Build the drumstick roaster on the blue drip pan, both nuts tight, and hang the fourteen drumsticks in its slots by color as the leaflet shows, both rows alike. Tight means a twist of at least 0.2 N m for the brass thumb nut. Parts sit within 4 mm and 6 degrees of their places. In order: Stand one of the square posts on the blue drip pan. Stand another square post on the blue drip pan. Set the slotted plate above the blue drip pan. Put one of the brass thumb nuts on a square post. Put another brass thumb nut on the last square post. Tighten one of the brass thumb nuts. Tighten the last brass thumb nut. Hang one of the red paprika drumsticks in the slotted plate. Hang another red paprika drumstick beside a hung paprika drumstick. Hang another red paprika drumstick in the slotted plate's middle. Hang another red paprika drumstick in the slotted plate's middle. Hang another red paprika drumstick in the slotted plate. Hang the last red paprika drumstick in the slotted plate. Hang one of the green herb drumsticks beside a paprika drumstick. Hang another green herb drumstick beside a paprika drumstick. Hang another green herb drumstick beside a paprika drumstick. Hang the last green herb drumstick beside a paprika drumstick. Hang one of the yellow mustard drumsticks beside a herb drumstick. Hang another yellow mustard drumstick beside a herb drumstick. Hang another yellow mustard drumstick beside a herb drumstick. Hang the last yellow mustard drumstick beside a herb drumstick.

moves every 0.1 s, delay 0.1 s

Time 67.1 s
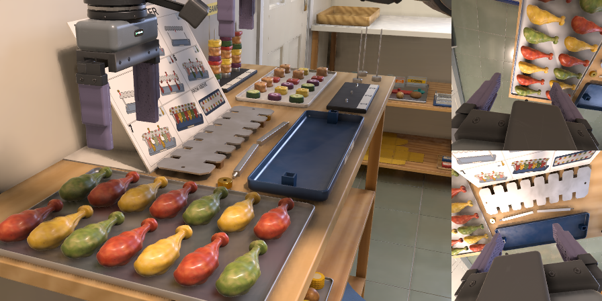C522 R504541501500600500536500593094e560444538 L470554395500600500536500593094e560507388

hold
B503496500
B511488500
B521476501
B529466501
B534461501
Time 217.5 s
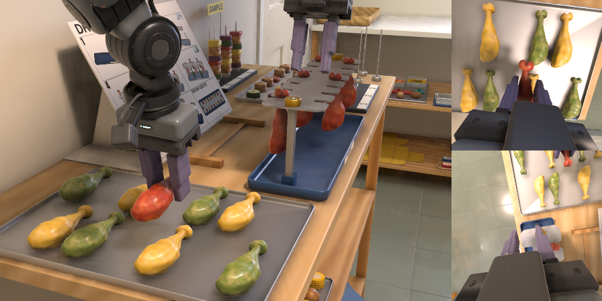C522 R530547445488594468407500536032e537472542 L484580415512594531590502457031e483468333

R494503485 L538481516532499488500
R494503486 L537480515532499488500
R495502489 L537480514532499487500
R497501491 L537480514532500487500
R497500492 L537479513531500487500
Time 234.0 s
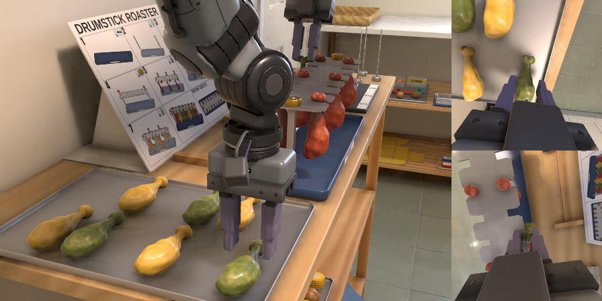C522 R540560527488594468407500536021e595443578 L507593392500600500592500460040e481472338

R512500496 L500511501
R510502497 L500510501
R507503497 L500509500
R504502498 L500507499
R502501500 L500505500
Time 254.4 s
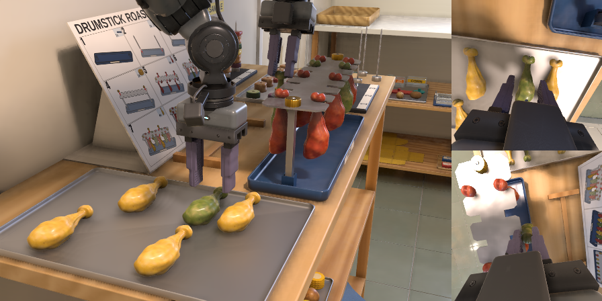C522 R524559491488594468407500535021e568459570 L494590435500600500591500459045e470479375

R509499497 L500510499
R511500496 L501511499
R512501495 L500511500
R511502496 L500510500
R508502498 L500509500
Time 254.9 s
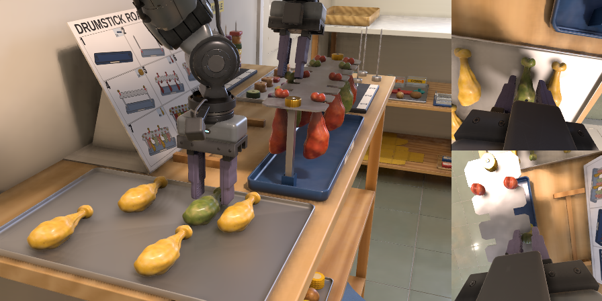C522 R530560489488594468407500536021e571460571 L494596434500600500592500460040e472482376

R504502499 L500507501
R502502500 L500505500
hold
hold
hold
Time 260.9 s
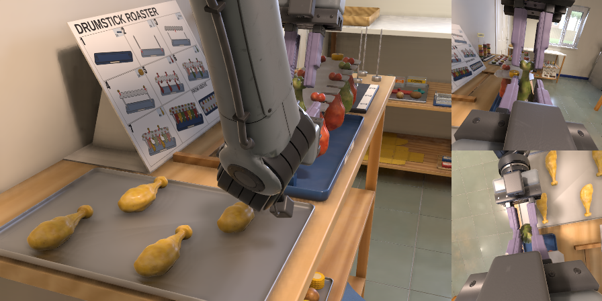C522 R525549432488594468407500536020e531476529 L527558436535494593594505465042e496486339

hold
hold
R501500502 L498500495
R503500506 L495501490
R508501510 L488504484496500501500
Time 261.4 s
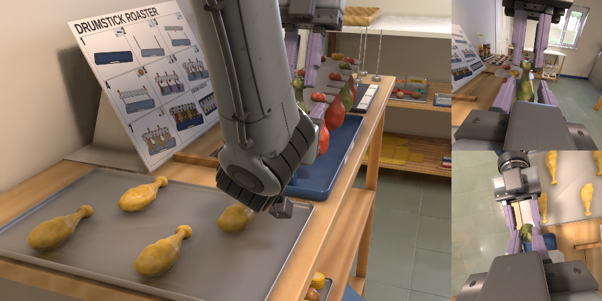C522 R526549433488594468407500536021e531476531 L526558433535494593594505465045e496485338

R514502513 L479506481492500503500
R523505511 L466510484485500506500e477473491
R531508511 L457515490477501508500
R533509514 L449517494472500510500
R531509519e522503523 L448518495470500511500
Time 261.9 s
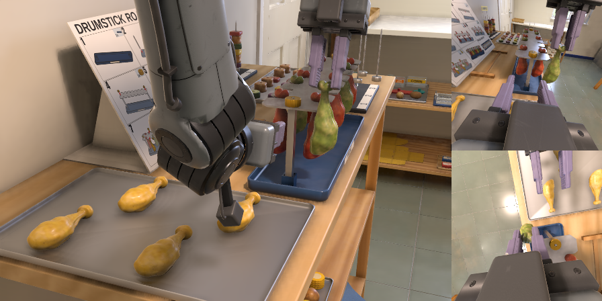C522 R539552440488594468407500536021e540479539 L506565426534530589593504464045e484470333

R526508527e525495531 L447518494470500511500
R520507535e530489538 L446518493470500511500
R517507539e535484541 L445517493469500511500
R515506540 L445516493469500511500
R515506540 L444515492470500511500
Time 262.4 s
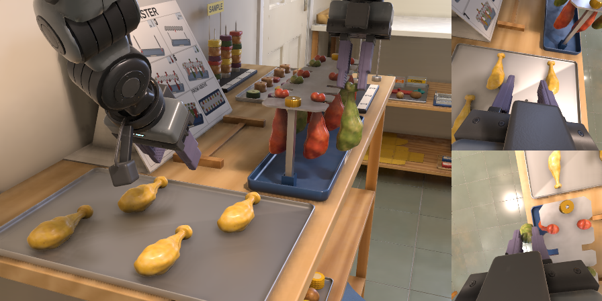C522 R551557461488594468407500536021e558472558 L473575421520584551593502462045e473459338

R514506538e548483531 L444515491470499511500
R510505535e547485524 L445515491470499511500
R505504530 L448515492471499511500
R499503523 L459517494477500509500
R495502516 L472520496484500506500
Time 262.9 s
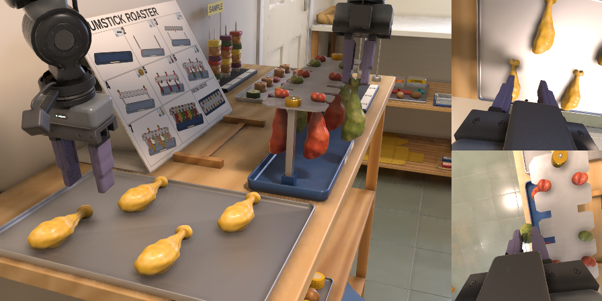C522 R554559478488594468407500536021e578464571 L446584417502600505593500463045e461460361

R495501510 L487520498491499503500
R496501506 L497516500
R498500502 L501509500
L500503500
hold
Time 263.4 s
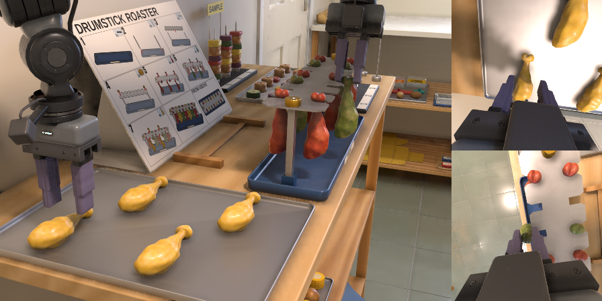C522 R553559480488594468407500536021e579462572 L444589416500600500593500464045e461464369

hold
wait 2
R499500501 L500502501500501500495
R498501501 L500504501
R494501502 L500507502500502500500
R491500503 L499510501500503500500e500504510
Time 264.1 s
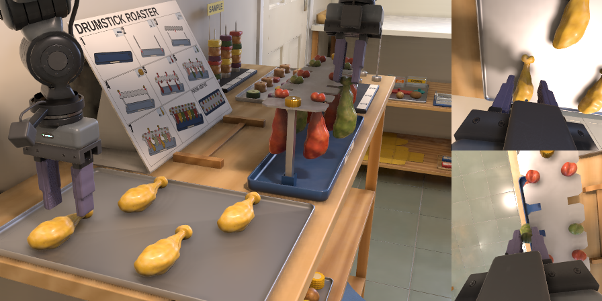C522 R551560481488594468407500536021e578462571 L444592417500600500592500461044e462466370

R489500504 L499511501
R488501505 L499510502
R490502504 L500511500
R493502503 L500510501
R496502502 L500507500
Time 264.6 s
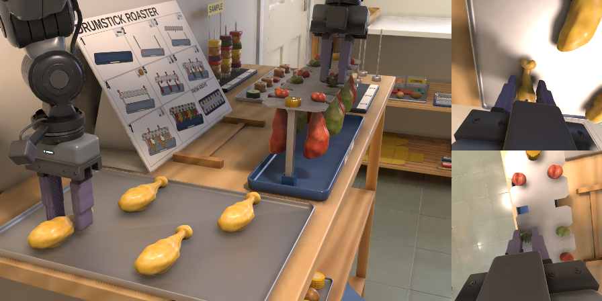C522 R546560483488594468407500536021e575461571 L443597417500600500592500460040e463469375

R498502501 L500504500
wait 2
L500500500
hold
R500500500500500500512 L500500500500500500496
hold
L500500500500500500496
hold
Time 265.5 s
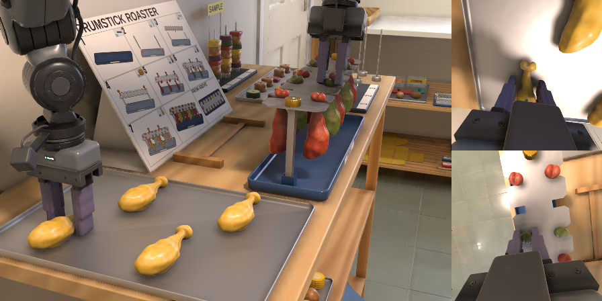C522 R545561483488594468407500536030e575461571 L443598417500600500592500460040e463470375

hold
L500500500500500500496
hold
L500500500500500500496
hold
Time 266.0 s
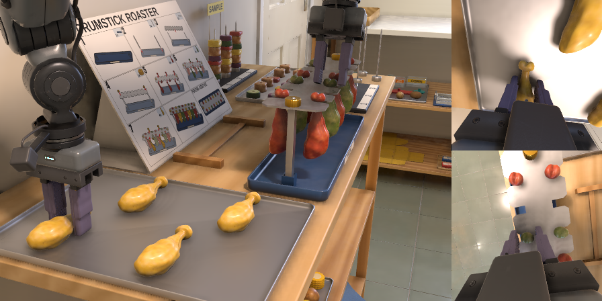C522 R545561483488594468407500536033e575461571 L443598417500600500592500460032e463470375

L500500500500500500496
R500499500 L500499500500500500505
R500497500 L500495500
R500493500 L500488500
R498489499 L502480501501500499500
R496485497 L506475503504500498500
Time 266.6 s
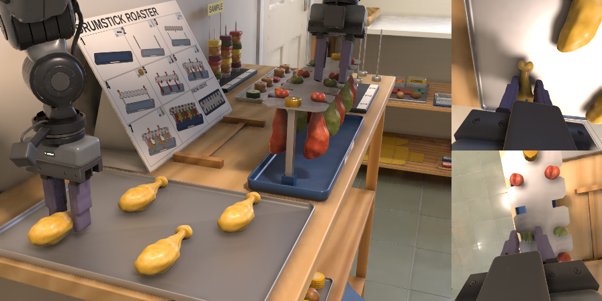C522 R545559483488594468407500536033e575460572 L444595417500600501592500460031e462466372

R490486492 L514475507511500496500
R483490487e473500493 L524479512518500493500
R475493481e463503488 L532482514524500490500
R470495478e460506483 L537483518528501489500
R469496476e460505480 L538483518529501489500
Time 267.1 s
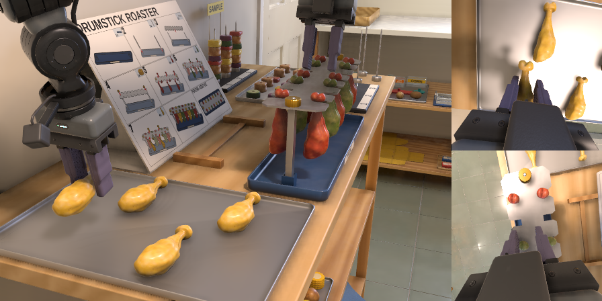C522 R534552475488594468407500536033e560461567 L458582424514592536592502460031e466461352

R469497477e463504479 L538482518530500489500
R469497477e465503478 L537481518530500489500
R469496477 L537480517529500489500
R468496477 L537480516529500489500
R469496478 L537480515530500489500
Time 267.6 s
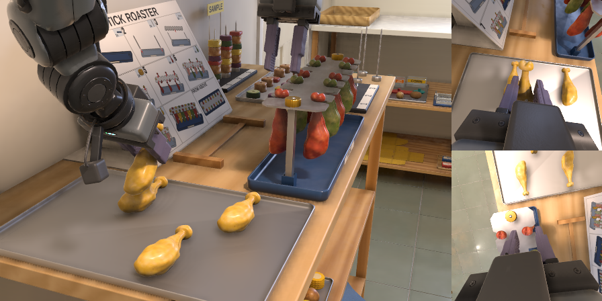C522 R516551462488594468407500536033e541462554 L478571434530555578592504461031e475467341

R470496477 L537479514530500489500
R471497478 L537479514529499489500
R476498479e479498478 L534480514527499489500
R483498481 L531483514524500491500
R488499484 L524488515516500494500
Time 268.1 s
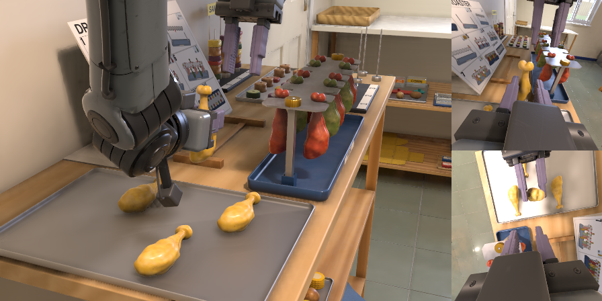C522 R502549449488594468407500536033e529462541 L497560442536502593593506464031e488483343

R493500485 L517494515509500497500
R496500489 L509497513504500499500
R497499493 L504499509
L501500504
L500500501
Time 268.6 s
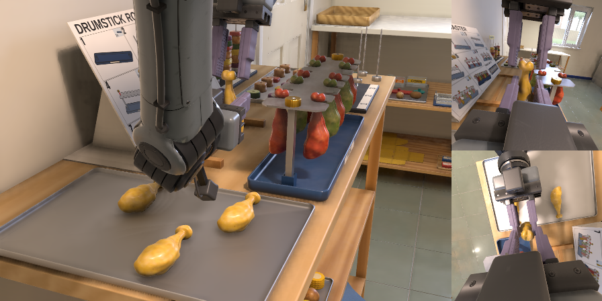C522 R500549444488594468407500536033e526463536 L502558448535494593593506465031e491487346

hold
hold
R500500500500500500496
hold
R500500500500500500496
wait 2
R500500500500500500496
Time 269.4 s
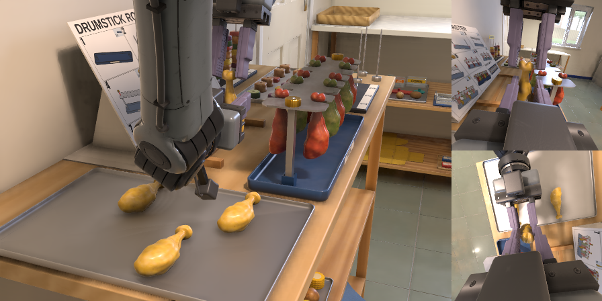C522 R500549444488594468407500536029e526463536 L502558448535494593593506465031e491487346

hold
R500500500500500500496
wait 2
R500500500500500500496
hold
R500500500500500500496
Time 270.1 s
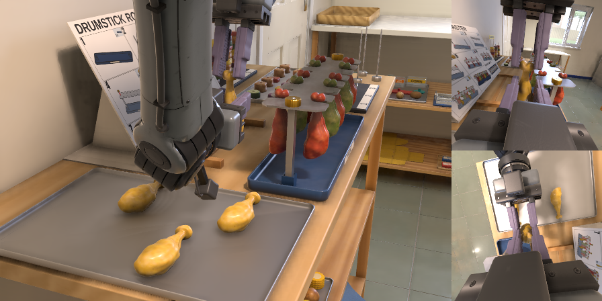C522 R500549444488594468407500536021e526463536 L502558448535494593593506465030e491487346

L500500500500500499505
R500500500500500500496
R500500500500500500505
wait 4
L500500500500500500515
hold
hold
hold
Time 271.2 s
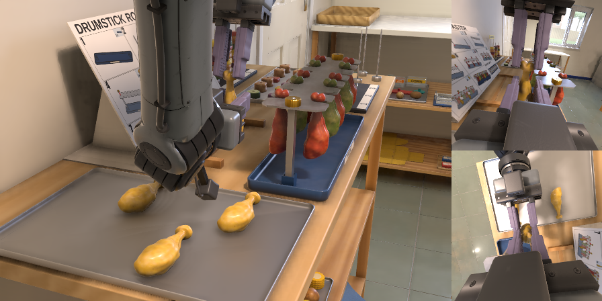C522 R500549444488594468407500536020e526463536 L502558448535494593594505465030e491487346

hold
hold
R501499502 L499500497
R502499505 L497501493
R504502511 L495503487498500501500e496494496
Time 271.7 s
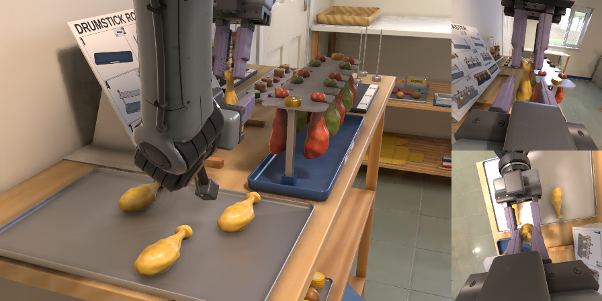C522 R501549445488594468407500536020e527463537 L502558446535494593593505465045e491487345

R508507519 L495505482495500502500e492488492
R512510528 L496508483489500504500
R515512537 L501513488481500507500
R516511542e529494534 L504516494475500510500
R518508546e532490535 L506518495471500511500
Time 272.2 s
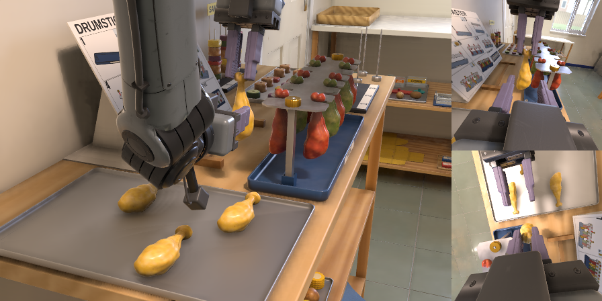C522 R506553460488594468407500536020e538463551 L501563439534518592593505464045e484476339

R518505548e536489535 L506518495470500511500
R519505548e538488533 L506518494469501511500
R518504548e539487529 L506517493469501511500
R518504548e541487526 L505517493469500511500
R518505548e540486522 L505517492469500511500
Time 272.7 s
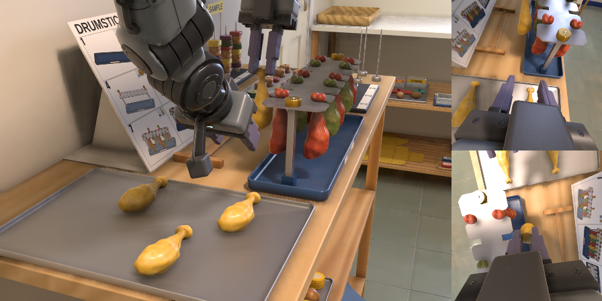C522 R517557489488594468407500536020e560456569 L505574436524576561592502461045e477468340

R518505548e539485519 L504515492470500512500
R518504546e538486515 L503514492470500512500
R518504540e535488512 L504515492470500511500
R518504531e529491508 L502516494474499511500
R518502520e522493505 L501520496481499508500
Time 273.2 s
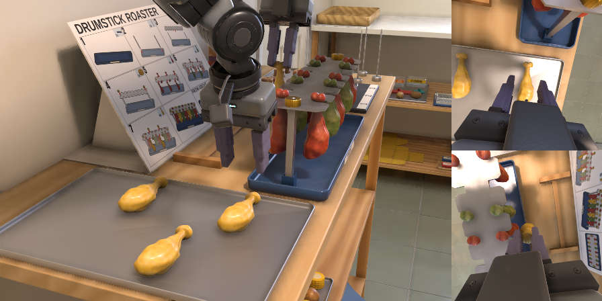C522 R527559512488594468407500536020e579449576 L507582431504599512592501460045e471477363

R516501510 L501521497487500505500
R511501504 L501517498
R506501501 L500511499
hold
hold
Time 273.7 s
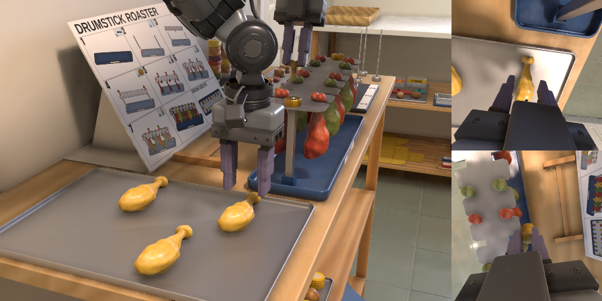C522 R533560515488594468407500536020e585448577 L507589430500600500592500460045e473482372

L501500501
hold
hold
R501499500 L500502500500500500495
R503499500 L500505499
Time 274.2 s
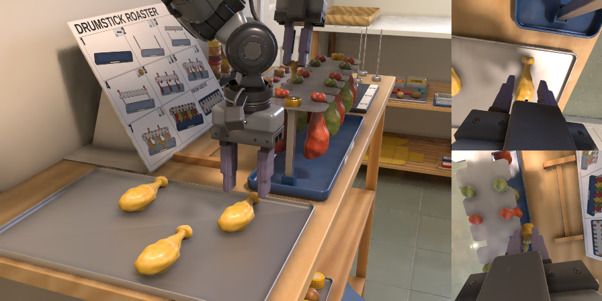C522 R533559515488594468407500536020e585448577 L507590430500600500592500460045e473482372

R506500499 L500508499
R509500497 L500510499
R511500496 L500510499
R512501496 L500511500
R510502496 L500511500
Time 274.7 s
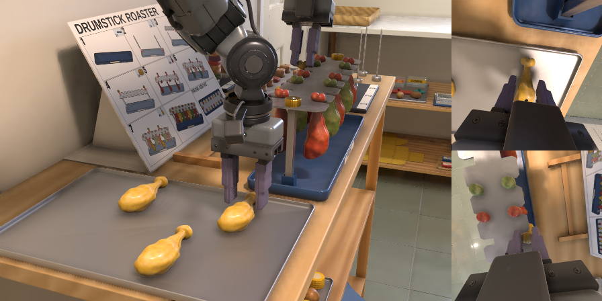C522 R538560514488594468407500536020e588448578 L507595430500600500592500460040e474484373

R508502497 L500509500
R505502499 L499507500
R502502500 L500505500
hold
hold
